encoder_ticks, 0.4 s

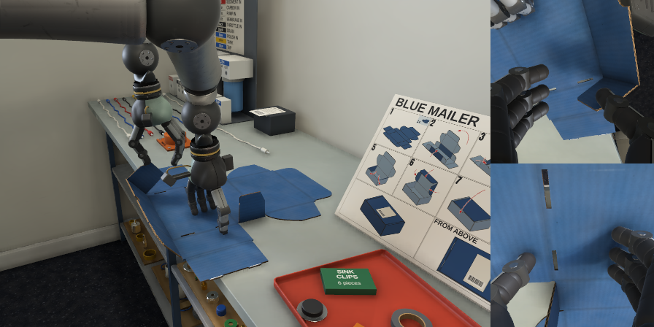R joints 89 18 -115 88 -61 -4 69, 545 -73 821, 8 3 -100, -4 100 3, 79, tips 0 -49 145, 23 49 147, 0 47 146, -23 47 147. L joints 96 27 -107 110 -72 -5 147, 484 89 914, 10 -4 -99, -90 43 -10, 50, tips 0 35 145, 23 -33 147, 0 -33 147, -23 -33 147. Torso joints 760. Base. Camera 254 -783 1265, 43 82 -39, 89 -46 0
3059,2248,735,3051,1354,1998,2828,79,0,-49,145,23,49,147,0,47,146,-23,47,147,3139,2353,831,3302,1230,1988,3720,50,0,35,145,23,-33,147,0,-33,147,-23,-33,147,760,0,0,2048

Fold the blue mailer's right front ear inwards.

3089,2348,812,3144,1299,2013,3008,59,0,-38,145,23,37,146,0,35,146,-23,36,146,3169,2390,811,3265,1247,2045,3358,70,0,46,145,23,-45,147,0,-45,147,-23,-44,147,759,0,0,2048
